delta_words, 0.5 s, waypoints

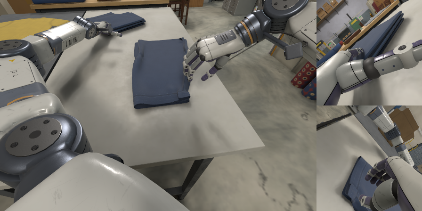R 116 262 345, -24 96 15, -96 -21 -18, 32, tips 15 23 124, 21 70 126, 4 71 125, -12 71 122, -28 73 109. L -295 370 838, 2 89 45, -4 45 -89, 96, tips 122 -3 32, 25 -135 107, 6 -142 112, -16 -135 107, -35 -118 92. Base. Head 41 49. Camera 370, 0 75 66, 100 0 0

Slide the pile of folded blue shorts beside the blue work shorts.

R left 1 down 1 away 1 tipaway 0 open 1t500500500i500500500m500501500r500500500l500500500 L left 12 down 7 near 1 tipnear 2 ccw 1t500502499i499501501m490513508r500505503 B500500500
